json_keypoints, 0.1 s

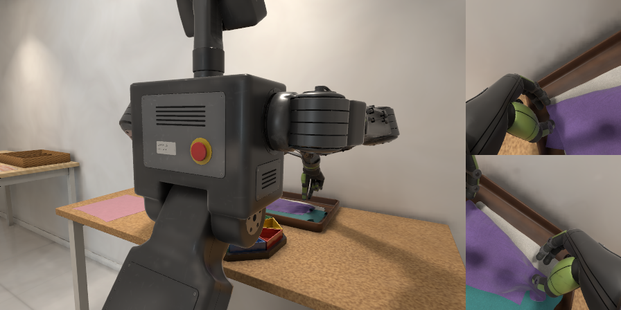R 613 -37 68, -12 8 -99, 99 2 -12, 24, tips 15 27 124, 24 67 125, 6 67 125, -10 41 66, -21 39 60. L 640 146 70, 0 -13 -99, -100 1 0, 25, tips 15 -27 124, 24 -66 125, 6 -67 125, -10 -41 66, -21 -39 60. Base. Camera -444 -347 386, 84 52 -14, 52 -85 1
{"right": {"points": [628.2, -47.2, 186.2, 591.6, -37.4, 70.3, 635.3, -36.7, 64.9], "thumb": [15.0, 27.5, 124.2], "index": [23.7, 66.5, 125.5], "middle": [6.2, 66.6, 125.1], "ring": [-9.6, 40.5, 65.7], "little": [-21.5, 38.8, 59.5]}, "left": {"points": [639.9, 161.9, 189.4, 617.4, 146.0, 70.5, 662.0, 145.7, 70.5], "thumb": [15.0, -27.0, 124.3], "index": [23.7, -66.4, 125.1], "middle": [6.4, -66.7, 125.1], "ring": [-9.9, -40.5, 65.8], "little": [-21.2, -39.3, 59.6]}, "base": [0.0, 0.0, 0.000]}

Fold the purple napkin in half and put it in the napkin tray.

{"right": {"points": [616.6, -51.6, 198.5, 583.5, -42.3, 81.4, 627.2, -41.7, 77.4], "thumb": [14.9, 27.6, 124.2], "index": [23.6, 66.9, 125.6], "middle": [6.1, 67.1, 125.2], "ring": [-9.6, 40.6, 65.9], "little": [-21.3, 38.8, 59.6]}, "left": {"points": [620.8, 159.6, 199.6, 599.8, 144.7, 80.3, 644.5, 144.3, 80.8], "thumb": [15.0, -26.9, 124.0], "index": [23.7, -67.1, 125.0], "middle": [6.5, -66.7, 125.0], "ring": [-9.9, -40.5, 65.9], "little": [-20.9, -39.4, 59.7]}, "base": [0.1, -0.1, 0.000]}
